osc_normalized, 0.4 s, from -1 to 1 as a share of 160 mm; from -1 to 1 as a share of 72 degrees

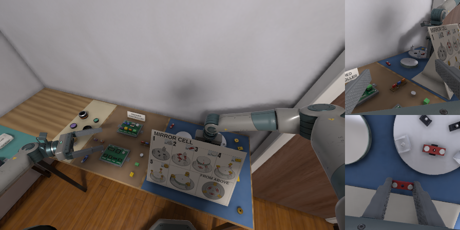R 545 -154 811, 0 0 -100, -20 -98 0, 41. L 503 379 971, 43 -89 -16, -86 -46 22, 128. Base. Camera 134 6 1569, 67 3 -74, 5 -100 0

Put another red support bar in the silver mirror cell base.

[0.332, -0.340, 0.108, -0.003, -0.001, -0.467, 0.52, 0.000, 0.000, 0.000, 0.000, 0.000, 0.000, -1.00, 0.000, 0.000, 0.000]
